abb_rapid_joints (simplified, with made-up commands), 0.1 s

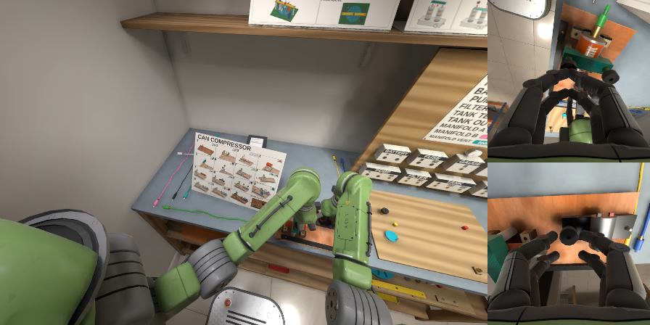R joints 6 -27 84 48 132 132 -143, 466 -241 71, 0 0 -100, -3 -100 0, 32, tips 19 -24 147, 18 24 147, -18 24 147, -18 -24 147. L joints -42 -12 70 60 58 -134 -72, 406 -141 142, 7 -25 -97, 97 23 1, 0, tips 18 4 145, 18 -5 146, -18 -5 146, -18 5 146. Torso joints 765. Base. Camera 107 18 751, 65 15 -74, 23 -97 0
T_ROB_R: MoveAbsJ [6.4,-27.1,83.6,48.4,131.5,132.3,-143.5], v10, fine, tool0;
T_ROB_R: g_MoveTo 32.2;
T_ROB_R: Set_thumb [18.8,-23.9,146.7];
T_ROB_R: Set_index [18.4,24.3,146.7];
T_ROB_R: Set_middle [-18.4,23.9,146.6];
T_ROB_R: Set_ring [-18.4,-23.9,146.6];
T_ROB_L: MoveAbsJ [-41.6,-11.6,70.5,59.8,58.3,-134.1,-72.2], v10, fine, tool0;
T_ROB_L: g_MoveTo 0.0;
T_ROB_L: Set_thumb [18.4,4.3,145.4];
T_ROB_L: Set_index [18.4,-5.0,145.8];
T_ROB_L: Set_middle [-18.4,-5.0,145.7];
T_ROB_L: Set_ring [-18.4,5.0,145.7];
Set_torso [764.9];
Set_base [0.0,0.0,0.0];

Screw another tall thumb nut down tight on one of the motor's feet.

T_ROB_R: MoveAbsJ [6.7,-26.9,84.2,47.4,131.9,131.8,-147.8], v40, fine, tool0;
T_ROB_R: g_MoveTo 32.1;
T_ROB_R: Set_thumb [18.8,-24.4,146.0];
T_ROB_R: Set_index [18.4,24.5,147.2];
T_ROB_R: Set_middle [-18.4,23.3,146.9];
T_ROB_R: Set_ring [-18.4,-24.0,146.5];
T_ROB_L: MoveAbsJ [-41.4,-11.9,69.0,60.3,57.7,-132.6,-73.4], v80, fine, tool0;
T_ROB_L: Set_thumb [18.4,-12.7,137.0];
T_ROB_L: Set_index [18.4,21.8,131.4];
T_ROB_L: Set_middle [-18.4,18.7,131.7];
T_ROB_L: Set_ring [-18.4,-18.7,131.7];
